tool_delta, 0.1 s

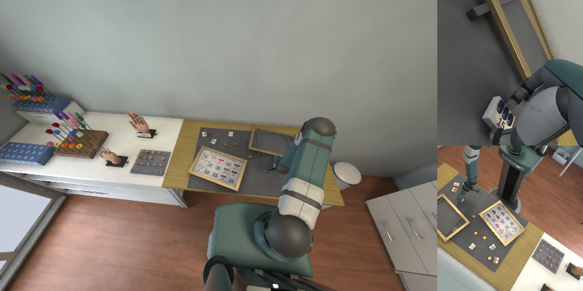R 421 943 466, 31 95 -3, 11 -1 99, 17, tips 15 24 124, 15 69 125, 7 43 66. Base. Camera 967, 0 83 56, 100 0 0

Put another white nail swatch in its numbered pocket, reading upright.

R499500500507529538485t501506499i501493499m500500499 B500500500
